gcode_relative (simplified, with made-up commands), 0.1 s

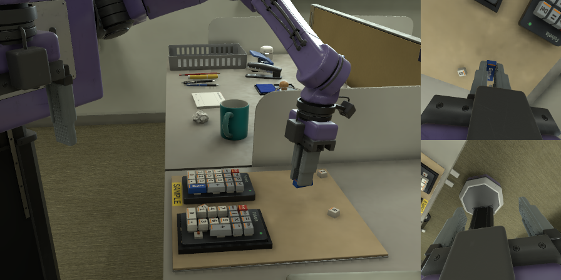R 386 -174 271, 0 0 -100, 0 -100 0, 94. L 529 289 70, -6 -10 -99, -82 58 0, 16. Base. Camera 794 -404 466, -52 75 -40, 82 57 -1

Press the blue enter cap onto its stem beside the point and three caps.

T2 G91 G1 X-7.8 Y-19.0 Z0.2 A0.2 B0.1 C-1.2 S14.6
